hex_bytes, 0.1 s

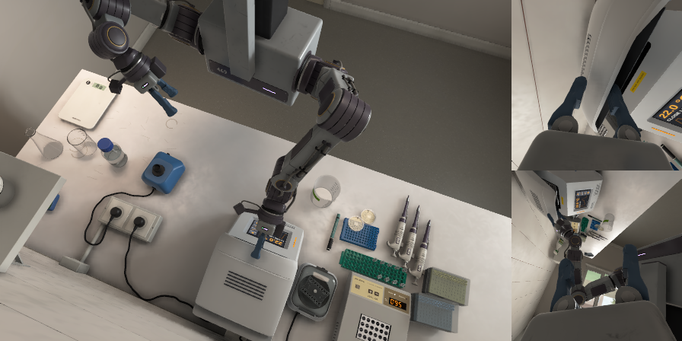R -199 652 452, 55 79 -26, -15 41 90, 72. L 8 893 143, -31 55 -77, 20 83 51, 29. Base. Camera 2079, 0 92 39, 100 0 0

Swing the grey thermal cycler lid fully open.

8008008008008008000008026D881E7D98057FC9D4800800800
